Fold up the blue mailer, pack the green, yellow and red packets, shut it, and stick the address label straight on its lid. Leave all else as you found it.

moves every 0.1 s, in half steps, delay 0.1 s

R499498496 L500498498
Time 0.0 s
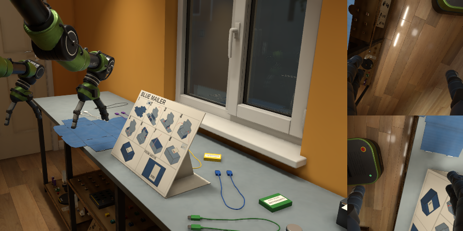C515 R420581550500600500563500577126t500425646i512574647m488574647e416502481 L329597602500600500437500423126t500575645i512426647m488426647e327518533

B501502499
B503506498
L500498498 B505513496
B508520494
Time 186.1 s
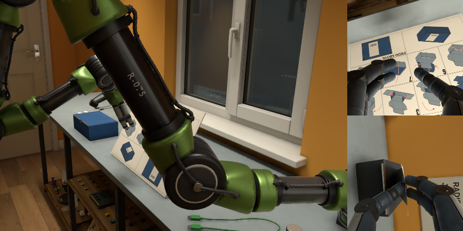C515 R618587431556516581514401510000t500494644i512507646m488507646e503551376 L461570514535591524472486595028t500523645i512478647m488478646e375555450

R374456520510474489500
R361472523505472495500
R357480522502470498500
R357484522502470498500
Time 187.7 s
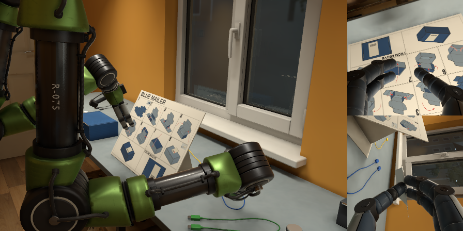C515 R531574445500509600503400509000t500494644i512507646m488507646e448558367 L461570515534591524472486595028t500523645i512478647m488478646e375555450

R359486522502470500500
R359486522502470500500
R361486522500470500500
R368486519500470500500
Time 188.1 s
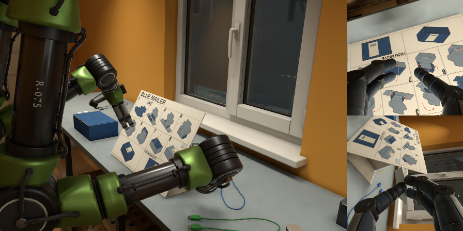C515 R511572448487508599502400509000t500494644i512507646m488507646e439556360 L461570515535591524472486595028t500523645i512478647m488478646e375555450

R401490514
hold
R477498503502494500500
hold
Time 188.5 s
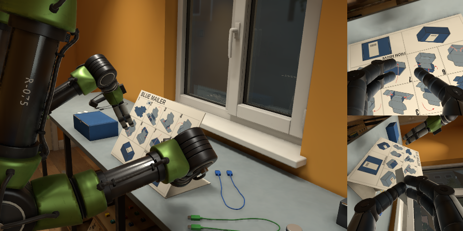C515 R496570450476508597501400509000t500494644i512507646m488507646e435554355 L461570515535591524472486595028t500523645i512478647m488478646e375555450

hold
hold
hold
hold
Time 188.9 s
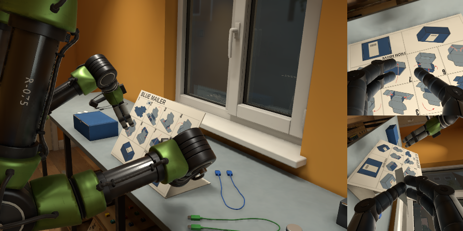C515 R496570451475508597501400508000t500494644i512507646m488507646e435554355 L461570515535591524472486595028t500523645i512478647m488478646e375555450

hold
R500500498
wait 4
B500502500
Rt500507497i500492496 B500508500
B501514500
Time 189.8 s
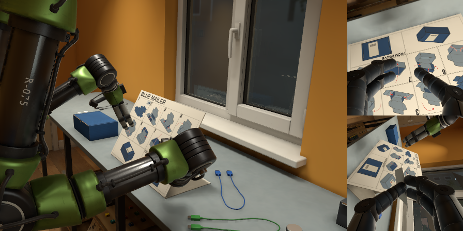C515 R496570451475507597501400508000t500494644i512507646m488507646e435554356 L461570515534591524472485595028t500523645i512478647m488478646e375555451

B501521500
B501527500
B501533500
B501538500
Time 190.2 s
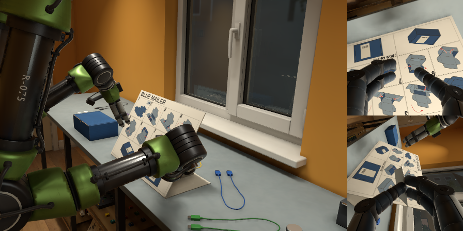C515 R490570460475508597501400508000t500494644i512507646m488507646e429554365 L455570524534591524472486595028t500523645i512478647m488478646e369555460

B501543501
B501548501
B502553500
B502557500
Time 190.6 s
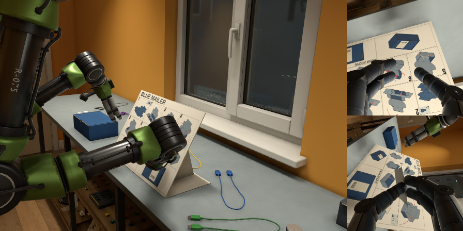C515 R479570476475508597501400508000t500494644i512507646m488507646e419554381 L444570540534591524472485595028t500523645i512478647m488478646e359555476

B502561500
B502565500
B503568500
B503571501
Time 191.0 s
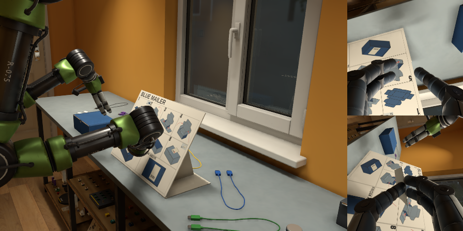C515 R465570499475508597501400508000t500494644i512507646m488507646e404554404 L430570563534591524472486595028t500523645i512478647m488478646e344555498

B502573501
B502574500
B502575500
B503576500
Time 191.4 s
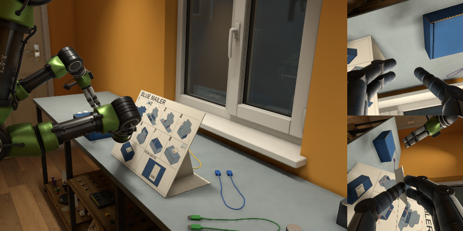C515 R449570525475508597501400508000t500494644i512507646m488507646e388554429 L414570589534591524472486595028t500523645i512478647m488478646e328555524

B503577501
B503576501
B502575501
B502574500
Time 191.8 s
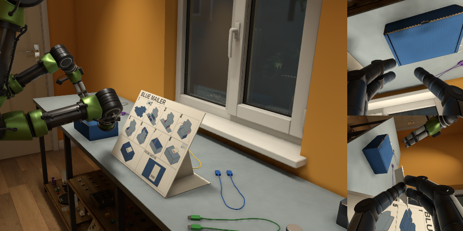C515 R432570551475508596501400508000t500494644i512507646m488507646e371554456 L396570615534591524472486595028t500523645i512478647m488478646e311555550

B502572500
B502569500
B502566500
B502564500
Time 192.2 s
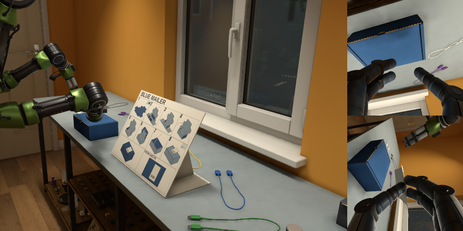C515 R416570576475508596501400508000t500494644i512507646m488507646e356554480 L381570640535591524472486595028t500523645i512478647m488478646e295555574

B502560501
B502556501
B502551500
B502547500
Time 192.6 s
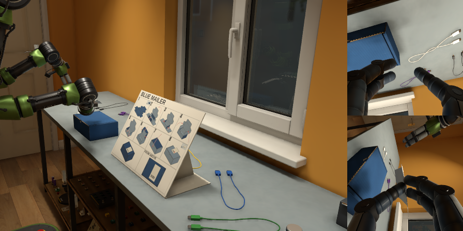C515 R403570596475508596501400508000t500494644i512507646m488507646e343554500 L368570660535591524472486595028t500523645i512478647m488478646e282555594

B502541500
B501536500
Rt500506498i500493497m500491496 B501530500
R501500496500500500500 B501525500
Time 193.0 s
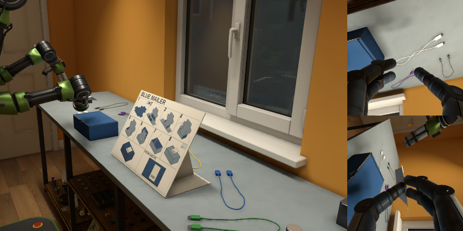C515 R395570609475508596501400508000t500494645i512507646m488507646e335554513 L359570673534591524472486595028t500523645i512478647m488478646e274555607

B501518500
B500512500
B500506500
hold
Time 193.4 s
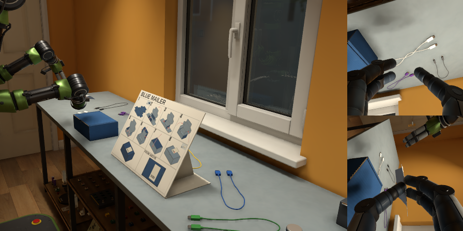C515 R392571613475508596501400509000t500493645i512507646m488506646e332554517 L356570677534591524472486595028t500523645i512478647m488478646e271555612

R501498496
hold
hold
hold
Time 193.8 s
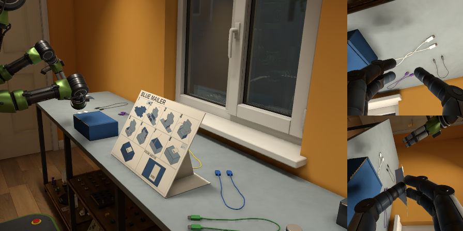C515 R392570613475508596501400508000t500493645i512507646m488506646e332554517 L357570677534591524472486595028t500523645i512478647m488478646e271555612

R504510511500524500500 L533508485474498498500t500502500i500498500m500498500
R509522520500546500500 L570518466448494494500
R514532528500566500500 L600524452428492493500t500502500m500498500
R518536531500574500500 L611526446418492492500
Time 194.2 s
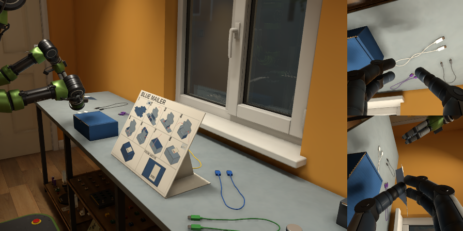C515 R393573616492508599503400509000t500493645i512507646m488506646e329552511 L364573673536593507469505595032t500525646i512476647m488476647e282558616

R518534529500574500500 L609524448420494492500
R514530526500570500500 L602522451422494492500
R512526526502566498500 L596520454426494493500
R510522528502564498500 L594520455428494493500
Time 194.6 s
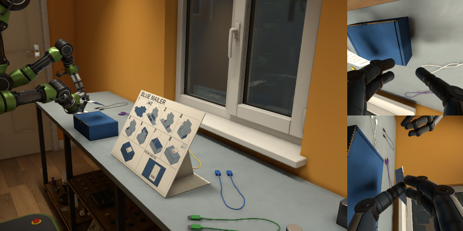C515 R398580621534510594507401508000t500493645i512507646m488506646e336549496 L383577663541585466467549581033t500525646i512476647m488476647e299560626

R510526528504558499500 L594522453428494493500
R505538521504542499500 L598526452424494493500
R502552512 L596528452426492493500
R499544504 L570520464444494494500
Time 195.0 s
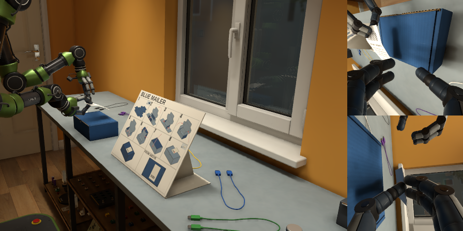C515 R399585624553508585507400505000t500493645i512507646m488506646e349551495 L397580656545567441467574559033t500525646i512476647m488476647e310558633

L540510478
hold
hold
hold
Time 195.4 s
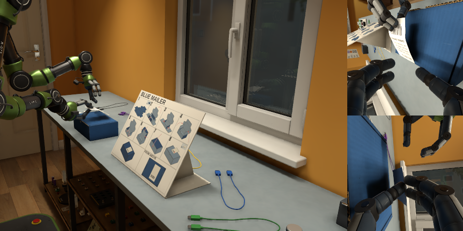C515 R399588624554508584507400505000t500493645i512507646m488506646e350551495 L402581653547557433467582547033t500525646i512476647m488476647e313558635

hold
R502514500498500502500t500510495i500490495m500490494
R502524500495500503500t500520489i500482491m500482490
R502526500493500509500t500528481i500475485m500475484
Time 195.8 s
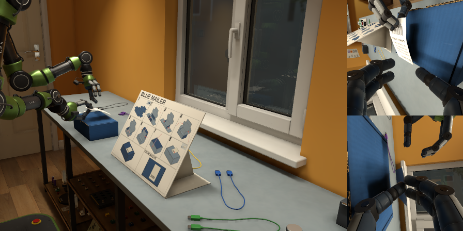C515 R400590624554510584509401506000t500494644i512506646m488506645e350551496 L402581653547557433467582547033t500525646i512476647m488476647e313558635

R498520500490500515500 L501498496
R498512498485500522500 L511500481
R496508497479500529500 L526500463
R496506497477500535500t500527483 L538500447
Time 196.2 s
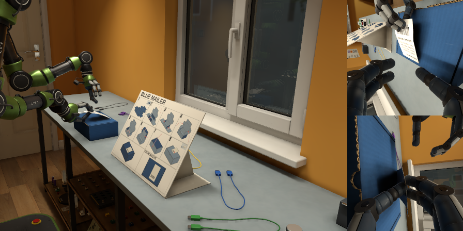C515 R400593624553521582518402513000t500495644i512506645m488506645e349552498 L403581651547557433467582547033t500525646i512476647m488476647e313558635

R494504497474500539500 L546500436500498500500
R494502499479500529500 L556506421
L562518408
L553534419
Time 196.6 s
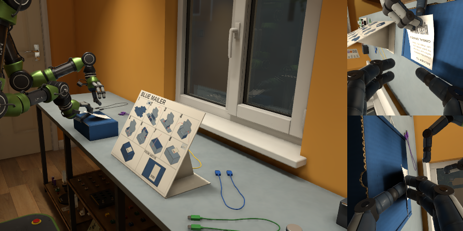C515 R399594623548538579534409524000t500495644i512506645m488506645e348554503 L412582640547557433467582547033t500525646i512476647m488476647e316557633

L535550441
L517556468
L504556484
L499552494
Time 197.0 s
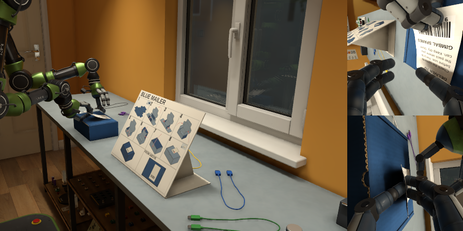C515 R399594623547540579535409525000t500495644i512506645m488506645e348554503 L417590633547557433467582547033t500525646i512476647m488476647e316557632

Rt500521488i500480490m500481490 L498546498
Rt500507497i500493497m500493497 L498532500
Rt500499500i500501500m500501500
Rt500498500i500502500m500502500 Lt500504501
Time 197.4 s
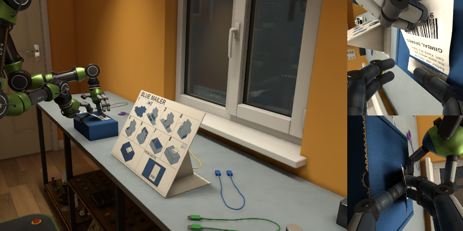C515 R399594623548539579535409525000t500494644i512507646m488506645e348554503 L417596633547557433467582547028t500521644i512476647m488476647e316557632

Rt500497500i500503500m500503500 Lt500506502
Rt500496500i500504500m500504500 Lt500508502
Rm500503500 Lt500510502
Rt500497500 Lt500511502
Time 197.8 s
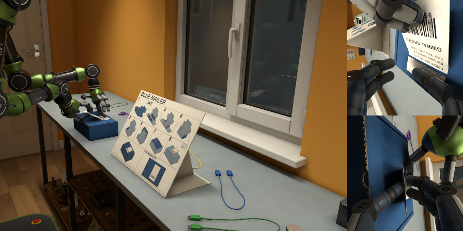C515 R399594623548539579535409525004t500490644i512511646m488510645e348554503 L417596633547558434467582547027t500520644i512476647m488476647e316557631

Lt500511502
Lt500512503
Lt500513503
Lt500514503
Lt500515503
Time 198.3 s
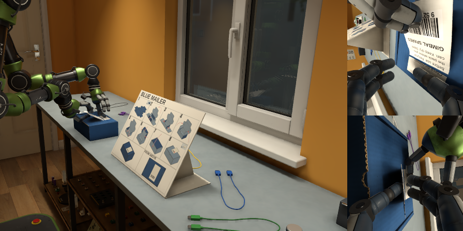C515 R399594623548539579534409525005t500489644i512512646m488510645e348554503 L417596633548558433467582547029t500521645i512476647m488476647e316557631

hold
Lt500516503
Lt500517503
Rt500500499
Lt500518502
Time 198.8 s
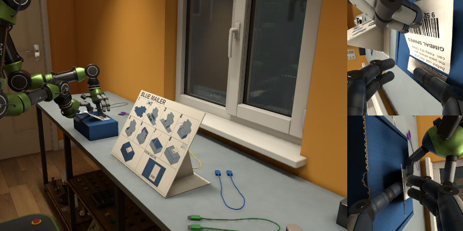C515 R399594623548539579534409525005t500488644i512512646m488510645e348554503 L417595633548557433467582547029t500522645i512476647m488476647e316557631

Rt500501499 Lt500519502
R495496495
R485494490 Lt500520503
R462492472t500502500
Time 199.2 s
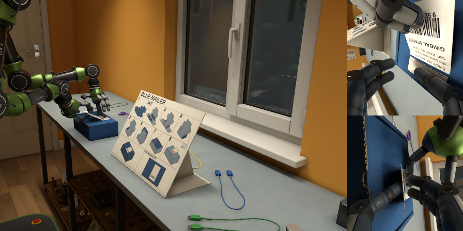C515 R399594623548539579534409524007t500487644i512512646m488510645e348554503 L417595633548557433467582547030t500523645i512476647m488476647e316557631

R429490451 Lt500520503
R412504438500504498500t500506498 Lt500520503
R420526441499512492500 Lt500521502
R440552455500520486500t500502499 Lt500520502
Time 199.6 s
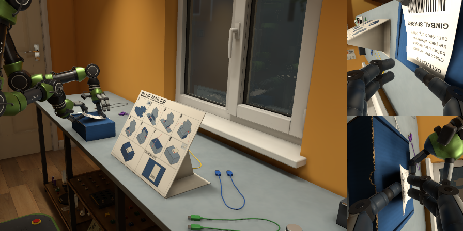C515 R388594615550539577534409524004t500490644i512512646m488510645e353550492 L417595633548557434467582547032t500525645i512476647m488476647e316557632

R454566467501526482500 Lt500520502
R473572480500524484500t500499500
R493572495
R511562508501508494500t500499500
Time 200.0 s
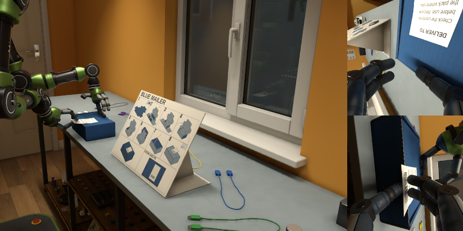C515 R383605611562534571529406520005t500490644i512512646m488512645e366550492 L417595633548558434467582547032t500525645i512476647m488476647e316557632

R524544516t500499500m500499500
R526532518
Rt500499500i500500501m500499501 L496512499
R522524513t500504499i500496500m500495500 L489512494
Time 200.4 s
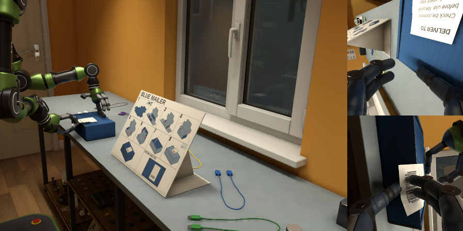C515 R385608613564530570525405518013t500488644i512515646m488522647e364551495 L416594633548557434468582548034t500527646i512476647m488476647e316557632

Ri500495499 L474512482
L456512469t500518502
Rt500505498i500497498 L441512459t500517502
Rt500507497i500497499m500492499 L438512456
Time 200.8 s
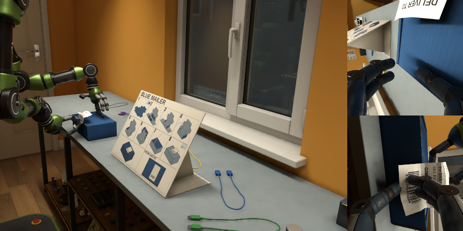C515 R386609613564531570526405519014t500486646i512511645m488523645e364551495 L413594630548557434468582548034t500527646i512476647m488476647e311559629

Rt500509496i500497499m500491499 L438512456
Ri500496499m500490499 L438512458t500516502
Rt500510496 L438512458t500515502
Rt500511495i500495499m500489499 L447512464
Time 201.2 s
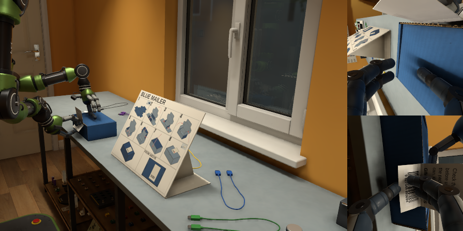C515 R386610613564532570527405519014t500486645i512511645m488523645e363551495 L404595624548558434468582548035t500528646i512476647m488476647e301560626

Rt500512495 L463514474t500514502
Rt500513494i500494498m500488498 Lt500513502
Rt500514494
Ri500493498m500487498 Lt500512502
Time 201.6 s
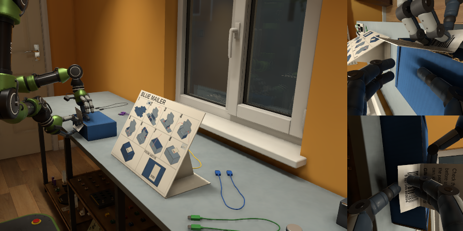C515 R386610613564532570527406519013t500486645i512511645m488522645e363551495 L399595621548557434468582548035t500528646i512476647m488476647e297560624

Rt500515493i500492498
Rt500516492m500486497
Lt500512501
Rt500518492i500491497m500485497
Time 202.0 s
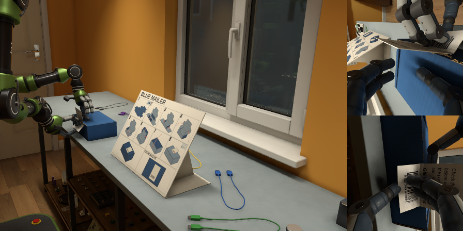C515 R386610613564532570527406519013t500486645i512510644m488522645e363551495 L399595621548557434468582548034t500527646i512476647m488476647e297560624

R502500500503500496500t500518492i500490497 L496510497
R495492493508504487500t500517492i500491497 L500508500
R490488488515504478500t500515494i500493498m500488497 L500506500t500512502
R486482488521504471500t500511496i500496499m500491498 Lt500512502
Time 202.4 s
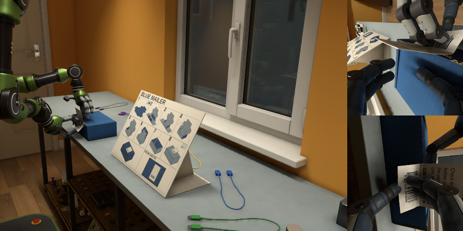C515 R386609613566529570524404517012t500487645i512510644m488521646e366551495 L399595621548557433468582547033t500526645i512476647m488476647e297560624

R488484488520500473500t500506498i500498500m500496499
Rt500503499i500500501m500499500 L500506500t500511502
R496494497
R498498500503500496500i500499500
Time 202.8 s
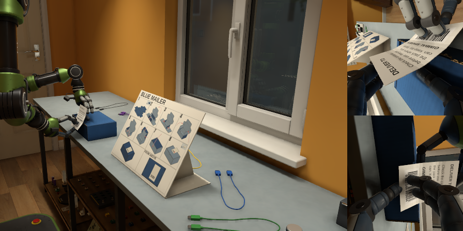C515 R384607611569513571511401507010t500488645i512511645m488518646e371551496 L399595621547558433467582547034t500527646i512476647m488476647e297560624

hold
Rt500505498m500499500 Lt500510502
hold
hold
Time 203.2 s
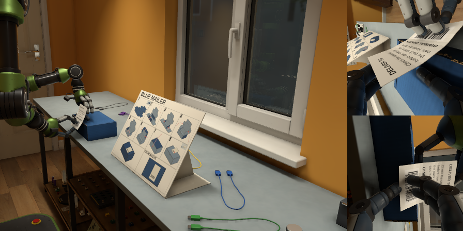C515 R384607611569512571510401507011t500487645i512511645m488518646e371551496 L399595621547557433467582547034t500526646i512476647m488476647e297560624

Lt500510501
hold
L500498500t500509501
L503488505
L516468531
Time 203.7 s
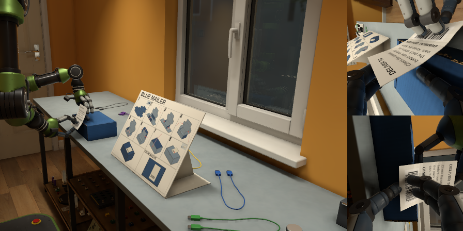C515 R384607611569512571510401507011t500487645i512511645m488518646e371551496 L399595621547557433467582547035t500528646i512476647m488476647e297560624

L525450564500502500500
L524444595t500501500
Rt500501500i500500501 L513446615500504500500t500493499
Rt500499501i500501501 L499456625t500492499
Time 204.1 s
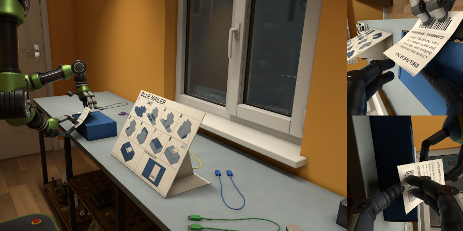C515 R384607611569512571510401507006t500491643i512511645m488518646e371551496 L403587632547557433467582547040t500533646i512476647m488476647e305559628

L491462624500504500500t500493499
Ri500499500m500499500 L488474591
Rt500501500i500499500
L495494519
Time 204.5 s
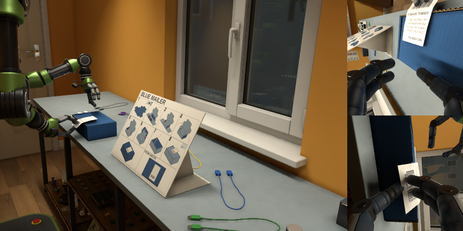C515 R384607611569512571510401507007t500490644i512511646m488517646e371551496 L402583648546557432468582547033t500526646i512476647m488476647e311558634

Rm500499500
hold
Rt500501500i500499500
Rt500502500m500499500
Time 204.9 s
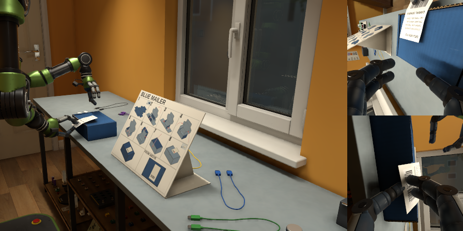C515 R384607611569512571510401507005t500491644i512510646m488516645e371551496 L402583649545557432468582548033t500526646i512476647m488476647e312558634

Rt500502499i500498499m500498500
R498498500t500501500i500499500m500499500
R498492500503500494500t500501500i500498500m500498500
R498486498506500489500t500501500
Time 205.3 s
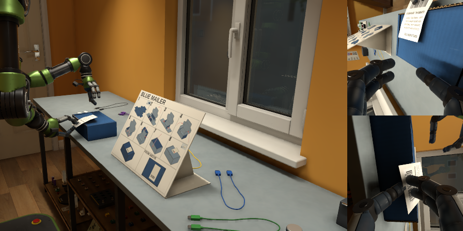C515 R384606611569512571510401507003t500493644i512509646m488515646e372551496 L402583649545557432468582548033t500526646i512476647m488476647e312558634

R496482497511500483500
R496478497513500482500t500502499i500498499m500498500
R496472499513500482500
R496466499513500484500
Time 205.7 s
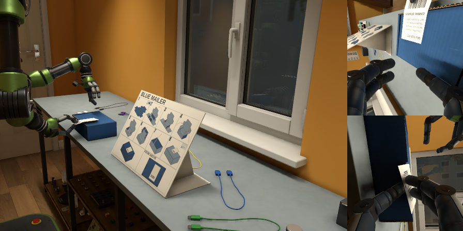C515 R384603611570501572501400501000t500494643i512508645m488513646e374551497 L402583649545557432468582548033t500526646i512476647m488476647e312558634

R498456502508500487500t500501500
R503446505
R519428519497500504500
R541418536492500513500i500499500
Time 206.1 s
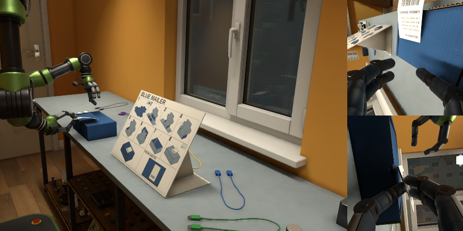C515 R384597612569496572496400498000t500494644i512508645m488513646e374551496 L402583649545557432468582548033t500526646i512476647m488476647e312558634

R564430560489500519500t500501500
R576452570489500519500
R564474558492500513500m500499500
Rt500502500i500498500
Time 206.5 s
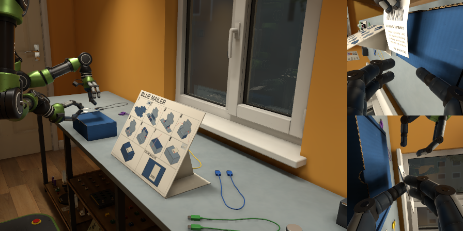C515 R393587620570506572505400504000t500494644i512508646m488513646e361552497 L402583649545557432468582548033t500526646i512476647m488476647e312558634

Rt500503499i500497499m500498499
Rt500502499i500498499
Rt500502499i500497499
Rt500503498i500496498m500497499
